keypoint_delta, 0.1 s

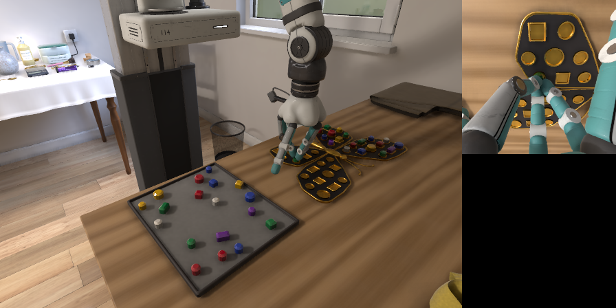R 158 351 586, 1 100 0, 95 -1 -31, 0, tips 0 -7 147, 113 -37 129, 6 5 150, -5 4 150, -113 -36 129. Camera 385, -1 52 86, 100 2 0

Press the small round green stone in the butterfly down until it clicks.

R498513502500499500500499500t500508496i496501503m495496494r507494496l505502505
